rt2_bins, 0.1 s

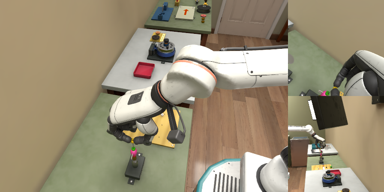R 588 181 900, -1 0 -100, 99 12 -1, 0, tips 25 51 155, 26 78 157, 9 63 92, -14 59 82, -31 58 74. Camera 446 438 1373, 27 -66 -70, -93 -36 -1

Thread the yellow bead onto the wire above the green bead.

0 128 128 127 128 128 128 255 128 128 128 128 128 128 128 128 128 128 128 128 128 128 128
